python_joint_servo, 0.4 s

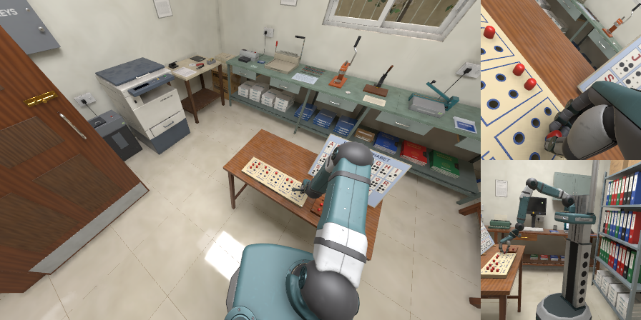R joints 11 66 106 -29 0, 579 -87 47, 0 0 -100, 98 -20 0, 8, tips 15 36 124, 21 58 126, 4 58 125. Torso joints 795. Base. Camera 14 190 962, 62 14 -78, 22 -98 0
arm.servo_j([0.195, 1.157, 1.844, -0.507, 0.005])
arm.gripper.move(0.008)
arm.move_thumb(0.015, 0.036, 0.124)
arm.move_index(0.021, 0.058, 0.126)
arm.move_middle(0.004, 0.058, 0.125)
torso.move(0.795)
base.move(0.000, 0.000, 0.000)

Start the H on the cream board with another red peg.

arm.servo_j([0.194, 1.174, 1.831, -0.512, 0.006])
arm.gripper.move(0.021)
arm.move_thumb(0.015, 0.029, 0.125)
arm.move_index(0.021, 0.065, 0.126)
arm.move_middle(0.004, 0.065, 0.125)
base.move(0.000, 0.000, -0.001)
